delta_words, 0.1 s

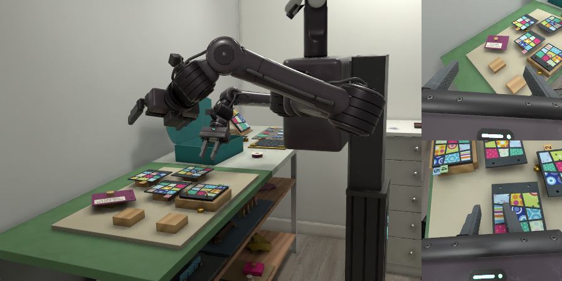R -30 385 1579, -33 68 -65, -89 0 45, 36. L -137 159 1008, -50 49 71, 87 23 44, 110. Base. Camera 491, -1 20 98, 100 5 0

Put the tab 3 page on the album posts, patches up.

R left 11 down 5 away 47 tipnear 2 cw 1 tipleft 1 L right 0 tipaway 0 B500500500
